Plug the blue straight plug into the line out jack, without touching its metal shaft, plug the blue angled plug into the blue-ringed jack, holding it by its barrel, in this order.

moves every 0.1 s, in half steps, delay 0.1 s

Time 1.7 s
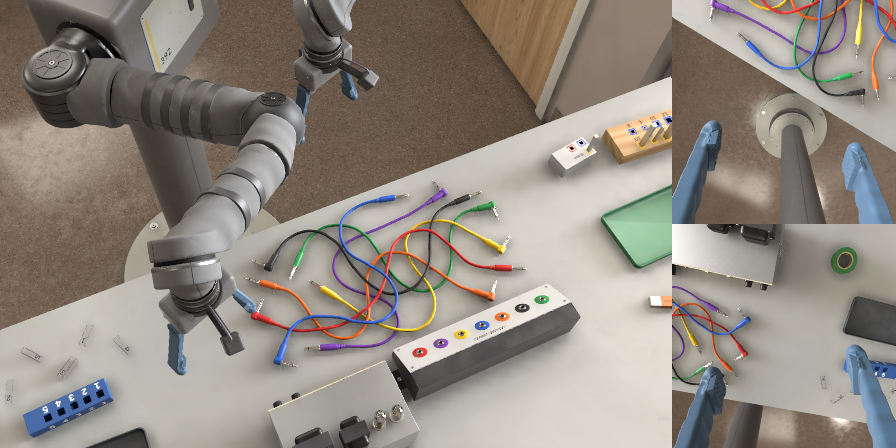C561 R454772350500600500430500428124e475738425 L494780462500600500431500428124e517709542

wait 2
R496498498
R492496494498498504500
R486494489494496506500
R479490485492496508500
R473486481490494510500e497522486
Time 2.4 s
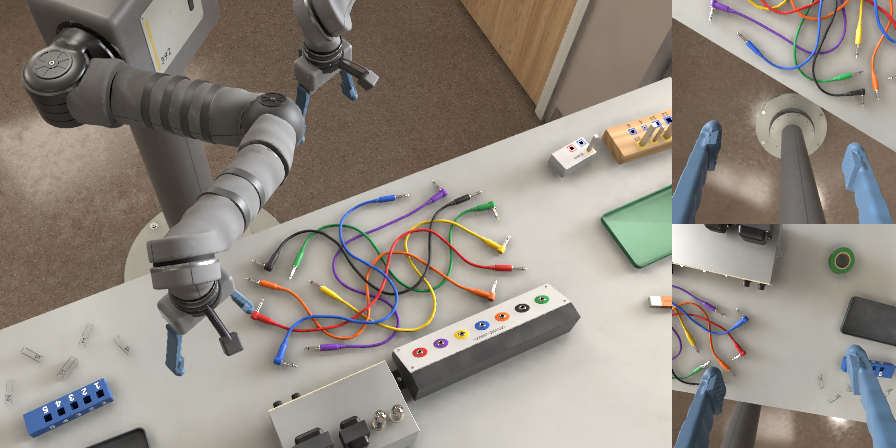C561 R453772349498600499431498427124e475738424 L494780462500600500430500428124e517709542

R467482475489492514500e495528482
R461478472487490519500e495534478
R457472470485488523500e493534478
R451466468485488527500e493538476
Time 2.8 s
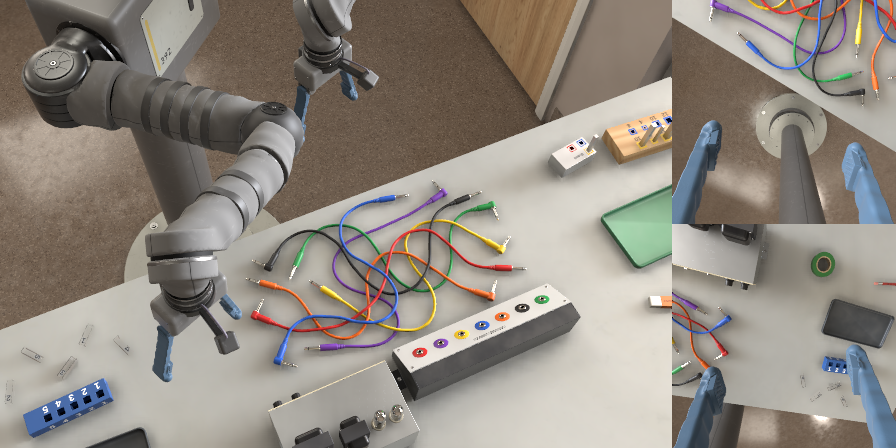C561 R447769345491599492435488425124e475743422 L494780462500600500430500428124e517709542

R447460466483486531500e491542474
R445454466481484535500e489548472
R445446468482480539500e487554470
R447438470482480543500e483558469
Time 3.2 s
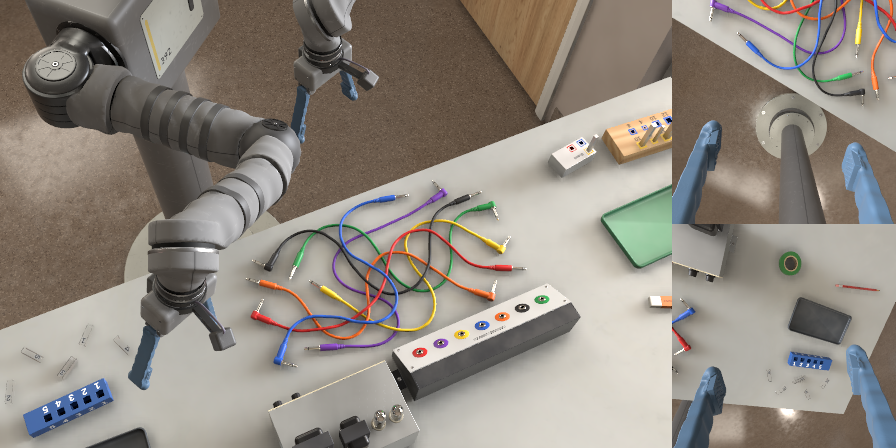C561 R439762340475595481445470422124e473750417 L494780462500600500430500428124e517709542

R451432472482478549500e481564467
R455426476482478555500e477568467
R461420482484476561500e473572467
R472414489487476567500e469576465
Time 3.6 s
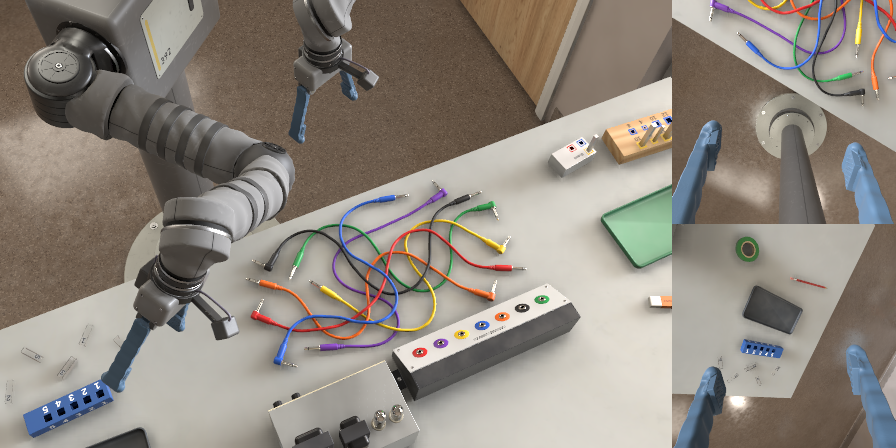C561 R431751336455583468465450421124e470760412 L494780462500600500430500428124e517709542

R484408497487476573500e463578465
R498406504489476578500e459582466
R515408513491476584500e453584468
R533412523493478588500e447586468
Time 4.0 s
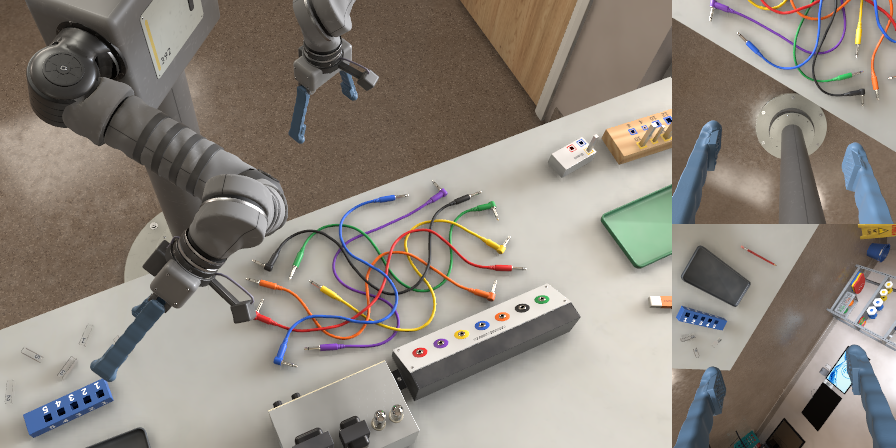C561 R429737335432558455498437422124e464772407 L494780462500600500430500428124e517709542

R551418532496480594500e441588468
R570424545496486598500e435586469
R584432559496490604500e429584469
R601446574494496606500e423582467
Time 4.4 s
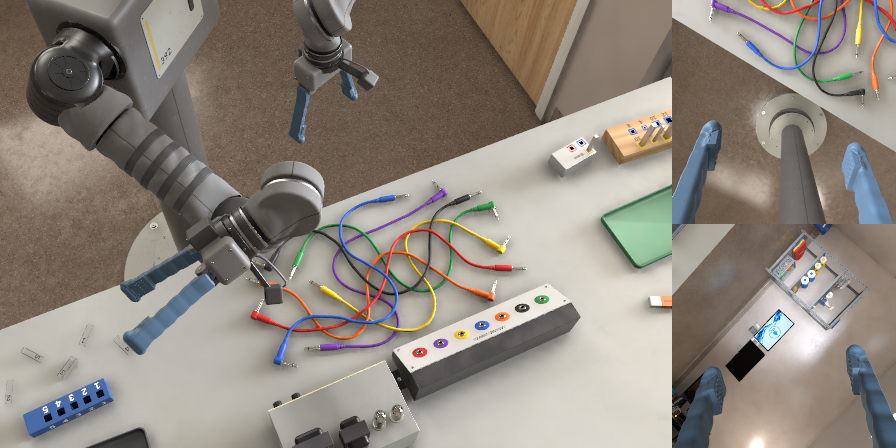C561 R437723340418517445538444426124e455785402 L494780462500600500430500428124e517709542

R618466587492502610500e417580467
R632494599488506613500e409576470
R644526608487510615500e403574472
R651562620485514617500e397570472
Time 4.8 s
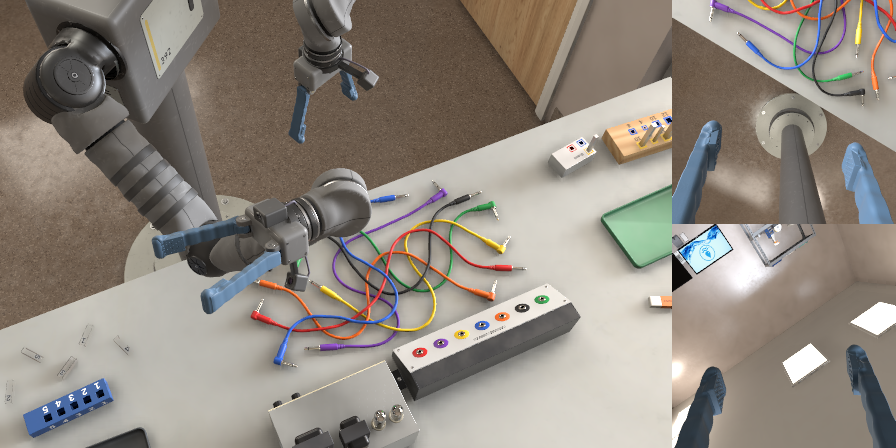C561 R455718354424465446564472428124e441798397 L494780462500600500430500428124e517709542

R649598630481518617500e391564474
R638614655466522613500e391550468
R610584700428530593500e406516452
R580544743387530567500e433476435
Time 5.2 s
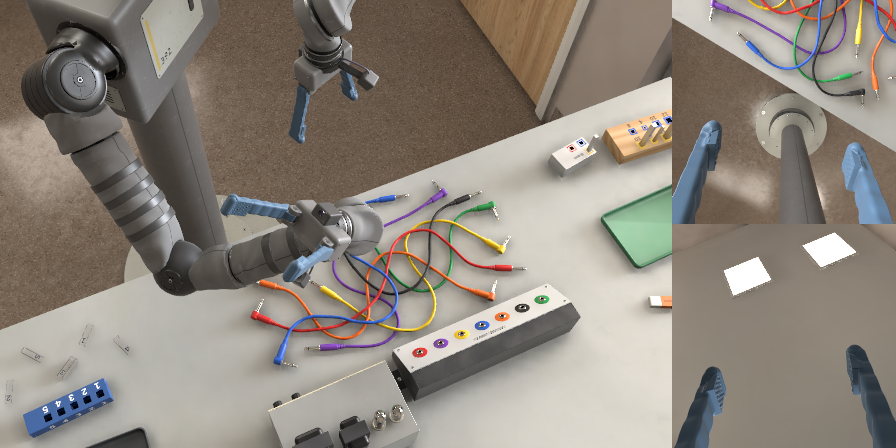C561 R478732376456420459564505423124e425806392 L494780462500600500430500428124e517709542

R557532768354526542500e457444422
R546568764339522530500e469426419
R543628738335520527500e469418419
R544692692337522526500e465414423
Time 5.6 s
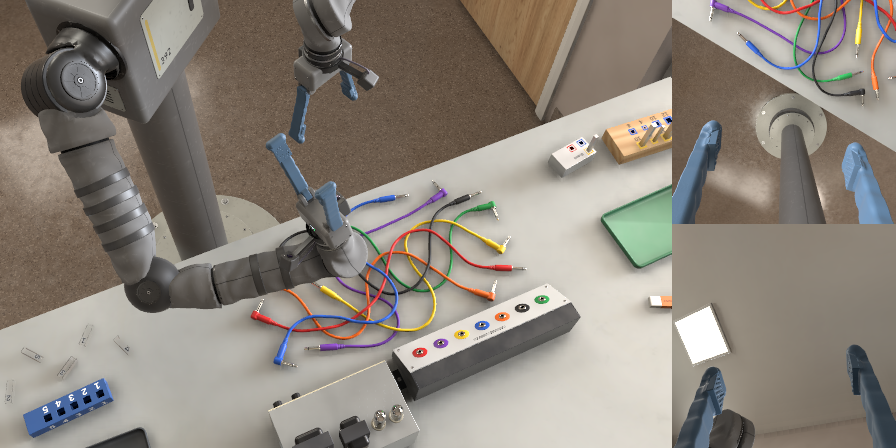C561 R488739417479408531556462427124e419798381 L494780462500600500430500428124e517709542

R538736643343528516500e469414431
R530736605359534484500e492420448
R519694583385526438500e525430471
R513642576414512403500e554442492
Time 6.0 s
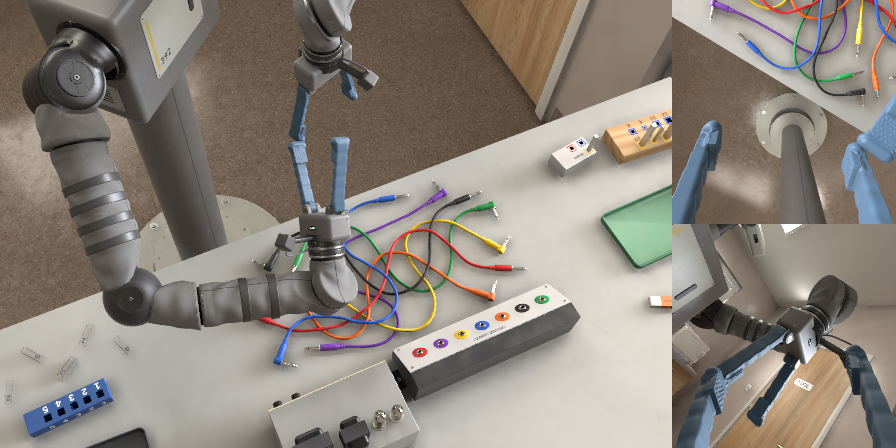C561 R493773441492459591550420468124e417786372 L494780462500600500430500428124e517709542

R511600570435494384500e568448503
R510582560447482380500e572450509
R514574547453472380500e573448513
R517572535457464384500e569448515
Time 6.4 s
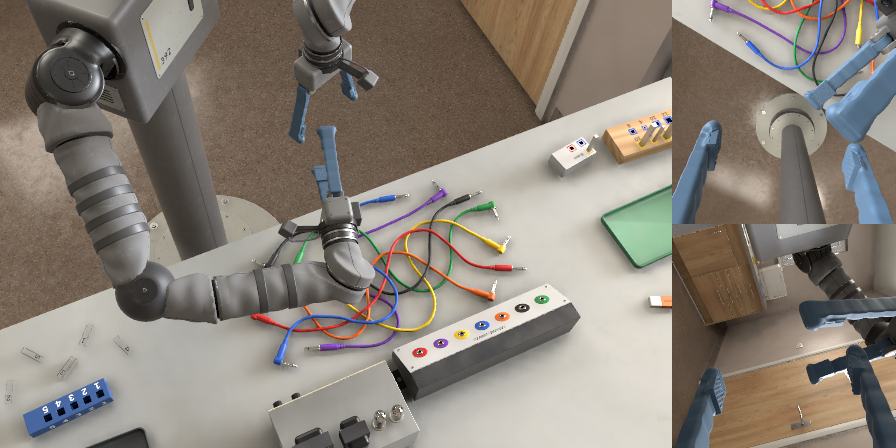C561 R494790452479502598493400501124e428779374 L494780462500600500430500428124e517709542

R523570521462458387500e567446517
R526566511464450391500
R532562499466446397500
R536554489466440403500
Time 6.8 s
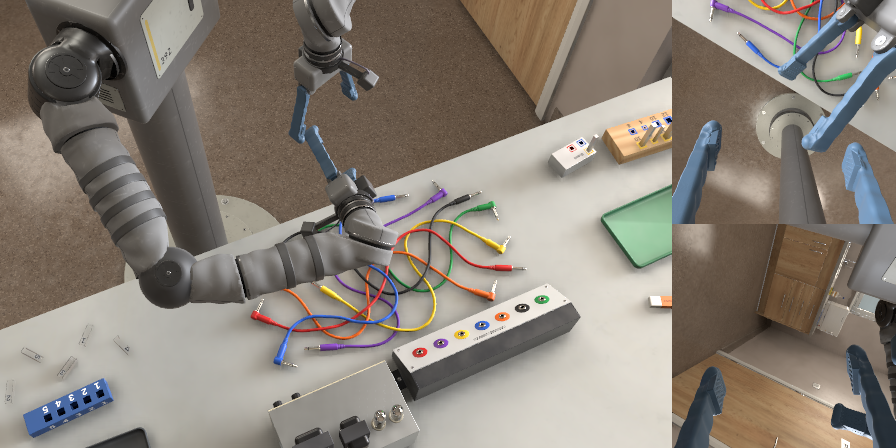C561 R498802456470538588434425510124e438770377 L494780462500600500430500428124e517709542

R539548478466438409500
R543540470467434415500
R547534462467432421500
R550524460467432429500e541444522
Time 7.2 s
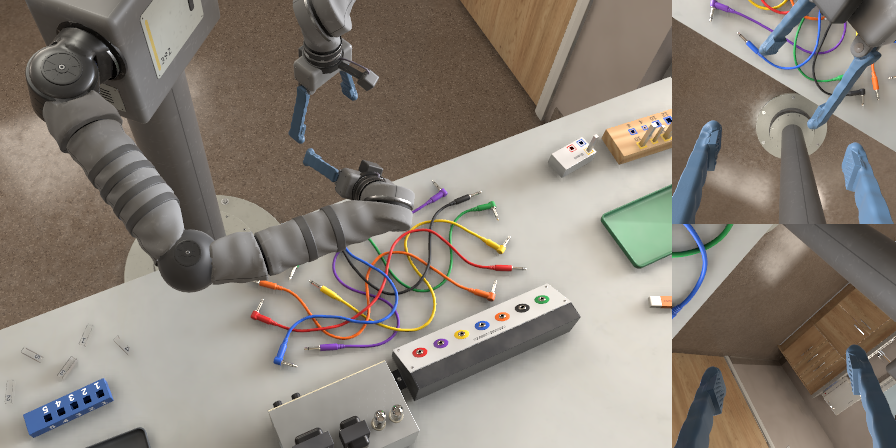C561 R504809453470567568406467492124e446761380 L494780462500600500430500428124e517709542

R552518456467432435500e537448523
R552510454468432443500e535450523
R552502452468434449500e531450523
R552496452468436455500e529450523
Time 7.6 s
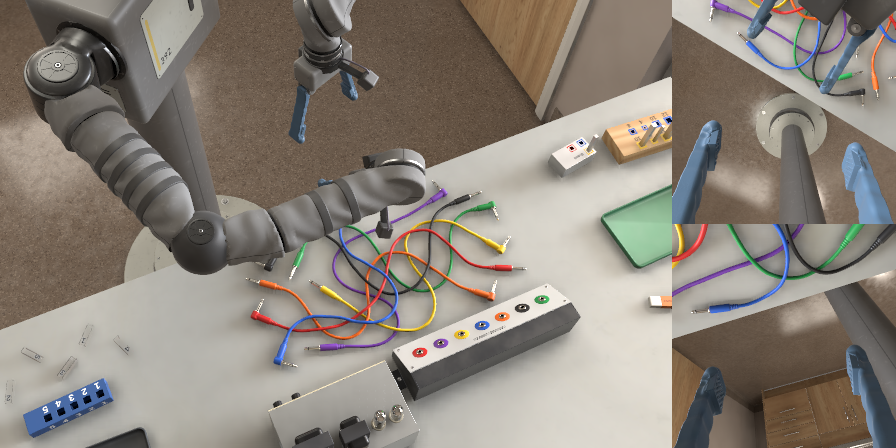C561 R512812446477586545409496459124e451753384 L494780462500600500430500428124e517709542

R552492454468440461500e525452521
R550488456469444465500e523456521
R546484458471448471500e519460519
R542480460473452475500e517462517
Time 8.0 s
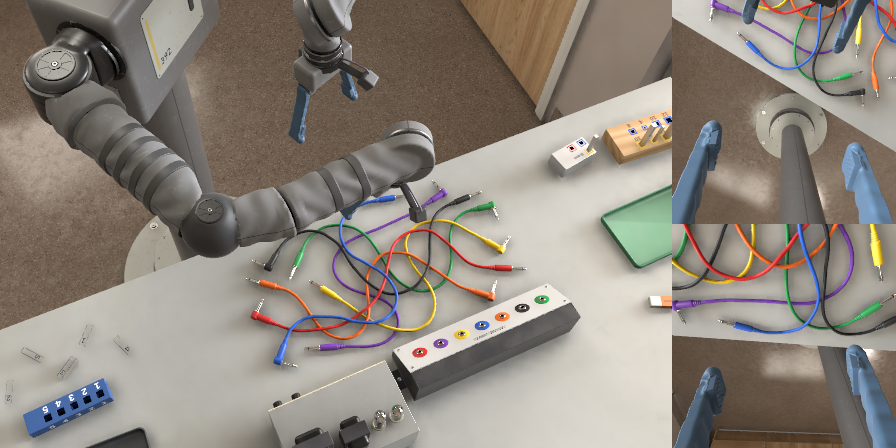C561 R520811438485596523427505431124e455746387 L494780462500600500430500428124e517709542

R539480464475456479500e513466516
R537478469477460481500e511470514
R533480473477466485500e511474514
R527482475481472487500e508476512
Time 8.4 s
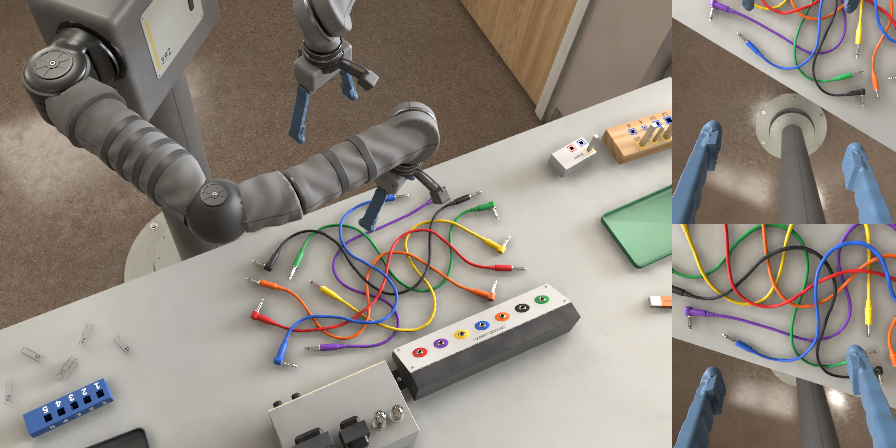C561 R526808433493599508447503415124e457741389 L494780462500600500430500428124e517709542

R521484479484476491500e506480510
R517486483488482492500e504484508
R514490489490486494500e504490506
R508494494
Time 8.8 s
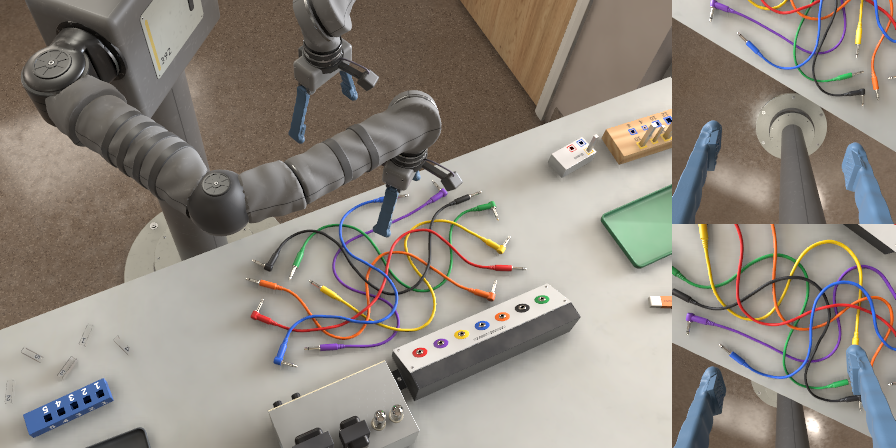C561 R530805430498600498458498409124e458738391 L494780462500600500430500428124e517709542

R504496496
hold
hold
R500502502500498500460 L498502502500500500460
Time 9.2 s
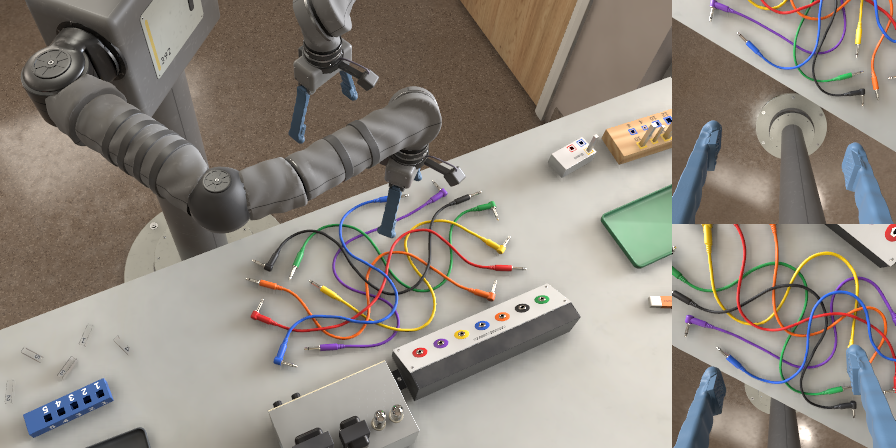C561 R531805429500600496460497408124e458738391 L494780462500600500430500428124e517709542

R499516516502490496460 L486514507500496500460
R497536534502480492460 L473530515500492500460
R494562558503468486500 L453552526500488500500
R493584578505458480500 L437570534500484500460
